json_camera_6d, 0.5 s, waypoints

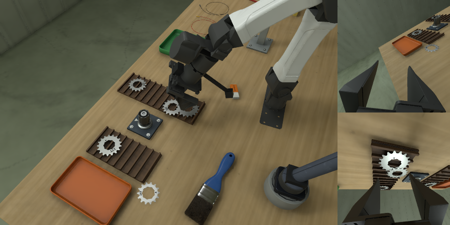R 50 -45 807, -49 48 73, -7 81 -58, 75. L -84 317 459, -66 -39 64, 70 -4 71, 75. Camera 665, -1 -61 -79
{"right": {"position": [0.050, -0.045, 0.807], "rotation": [0.868, 0.336, 0.365, -0.069, 0.811, -0.581], "gripper": 0.075}, "left": {"position": [-0.084, 0.317, 0.459], "rotation": [0.257, -0.919, -0.300, 0.703, -0.035, 0.710], "gripper": 0.075}}

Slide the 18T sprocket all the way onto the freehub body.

{"right": {"position": [0.051, -0.027, 0.819], "rotation": [0.872, 0.337, 0.354, -0.057, 0.790, -0.611], "gripper": 0.075}, "left": {"position": [-0.084, 0.317, 0.459], "rotation": [0.257, -0.919, -0.300, 0.703, -0.035, 0.710], "gripper": 0.075}}
